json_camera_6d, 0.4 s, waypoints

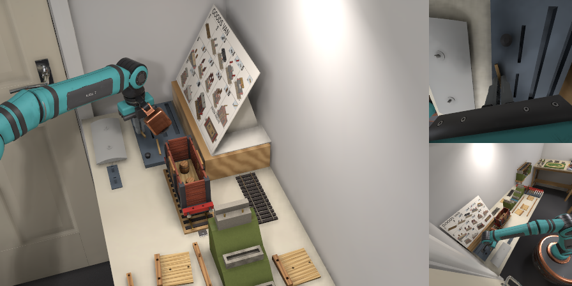R -249 -47 1910, 4 75 66, 85 -37 37, 5. Base. Camera 1243, -4 -75 -66
{"arm": {"position": [-0.249, -0.047, 1.910], "rotation": [-0.520, -0.547, 0.656, 0.853, -0.371, 0.367], "gripper": 0.005}, "base": [0.000, 0.000, 0.000]}

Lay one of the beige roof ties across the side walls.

{"arm": {"position": [-0.248, -0.101, 1.852], "rotation": [-0.525, -0.544, 0.655, 0.850, -0.370, 0.375], "gripper": 0.000}, "base": [0.000, 0.000, 0.000]}
